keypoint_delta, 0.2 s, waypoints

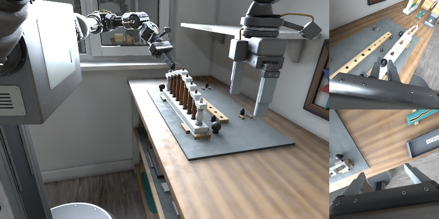R 172 152 410, 0 100 0, 8 0 -100, 110. L 40 215 1019, 55 64 -54, -70 0 -72, 19. Base. Camera 1187, 1 41 91, 100 -3 0

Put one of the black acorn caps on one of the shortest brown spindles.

R501500500 L499502500513500514487500486 B500500500
